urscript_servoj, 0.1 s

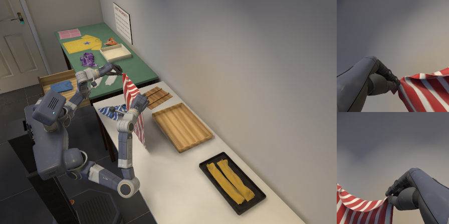R joints 48 90 -38 101 77 -47 45, 519 -94 1321, 48 76 -43, 64 3 76, 0, tips 14 41 125, 23 49 125, 4 48 126, -13 47 122, -28 49 110. L joints 42 96 -29 109 40 -86 38, 519 200 1320, 82 -5 -58, -58 3 -82, 0, tips 14 -43 125, 23 -47 125, 3 -55 127, -13 -47 122, -27 -48 109. Torso joints 484. Base. Camera 107 -1100 2159, 38 64 -66, 86 -51 0
servoj([0.8430, 1.5645, -0.6565, 1.7583, 1.3393, -0.8252, 0.7826]) # right
rq_move(255) # right
set_thumb([0.014, 0.041, 0.125]) # right
set_index([0.023, 0.049, 0.125]) # right
set_middle([0.004, 0.048, 0.126]) # right
set_ring([-0.013, 0.047, 0.122]) # right
set_little([-0.028, 0.049, 0.110]) # right
servoj([0.7406, 1.6774, -0.5078, 1.8947, 0.7045, -1.4962, 0.6617]) # left
rq_move(255) # left
set_thumb([0.014, -0.043, 0.125]) # left
set_index([0.023, -0.047, 0.125]) # left
set_middle([0.003, -0.055, 0.127]) # left
set_ring([-0.013, -0.047, 0.122]) # left
set_little([-0.027, -0.048, 0.109]) # left
set_torso([0.484])
set_base([0.000, 0.000, 0.0000])

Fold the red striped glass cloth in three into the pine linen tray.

servoj([0.8443, 1.5631, -0.6553, 1.7583, 1.3417, -0.8252, 0.7803]) # right
set_thumb([0.016, 0.060, 0.117]) # right
set_index([0.020, 0.040, 0.121]) # right
set_middle([0.004, 0.042, 0.123]) # right
servoj([0.7393, 1.6795, -0.5089, 1.8947, 0.7035, -1.4977, 0.6631]) # left
set_thumb([0.017, -0.065, 0.118]) # left
set_index([0.020, -0.037, 0.121]) # left
set_middle([0.004, -0.045, 0.122]) # left
set_base([0.000, 0.002, 0.0003])
